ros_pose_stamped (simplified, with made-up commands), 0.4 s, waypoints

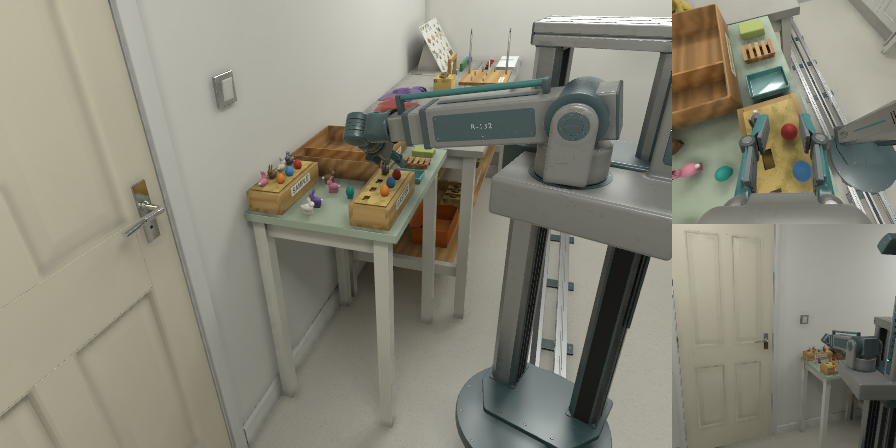R -34 -508 128, -75 -4 -66, -4 100 -2, 39. Base. Camera 1067 265 680, -64 -59 -49, -65 76 -7
pose: {position: {x: -0.0345, y: -0.5079, z: 0.1282}, orientation: {x: 0.012, y: -0.910, z: 0.016, w: 0.414}}
gripper: {position: 0.0388}
base: {forward: 0.0000, left: 0.0000, turn_left: 0.000}

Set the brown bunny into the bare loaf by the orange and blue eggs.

pose: {position: {x: -0.0170, y: -0.6630, z: 0.1430}, orientation: {x: -0.202, y: -0.932, z: 0.048, w: 0.295}}
base: {forward: -0.0001, left: 0.0000, turn_left: 0.000}
